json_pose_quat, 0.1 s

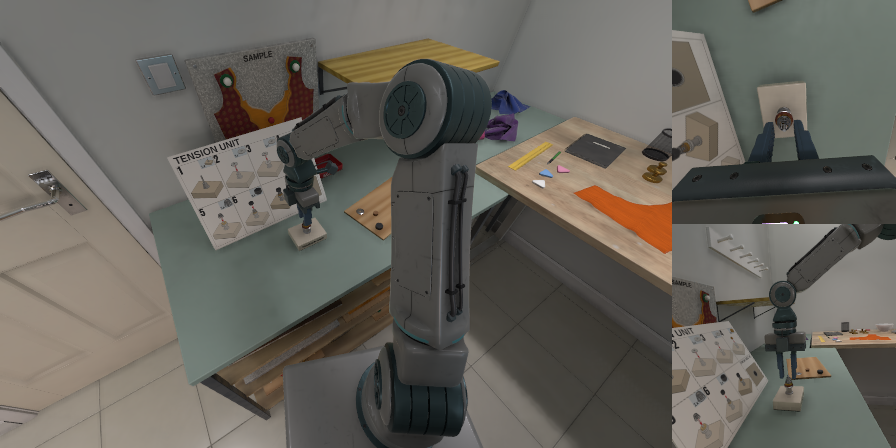R 527 125 88, -1 0 -100, -94 -34 1, 25. Base. Camera 1 135 641, 65 -12 -75, -19 -98 0
{"arm": {"position": [0.527, 0.125, 0.088], "rotation": [0.002, 0.818, -0.576, -0.003], "gripper": 0.025}, "base": [0.000, 0.000, 0.000]}

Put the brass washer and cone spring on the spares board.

{"arm": {"position": [0.527, 0.125, 0.082]}}
